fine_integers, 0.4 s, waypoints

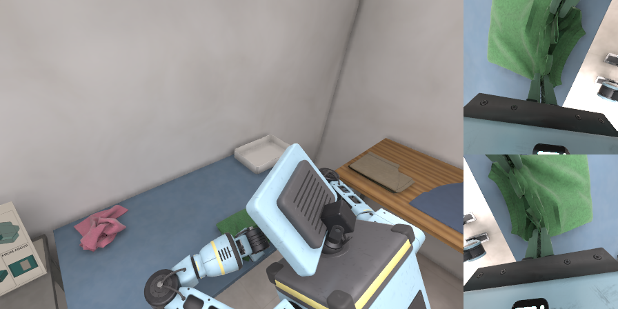R 428 -47 51, 44 17 -88, 90 -8 43, 4. L 421 74 51, 44 -18 -88, -90 -7 -43, 5. Base. Camera 9 478 911, 64 -51 -57, -61 -79 2
42778,-4663,5063,20755,19920,6594,369,42081,7399,5054,-20700,20096,-6752,456,0,0,0

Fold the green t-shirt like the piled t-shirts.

42471,-4686,4215,20664,19830,6681,0,41837,7399,4102,-20643,20036,-6878,0,13,0,0
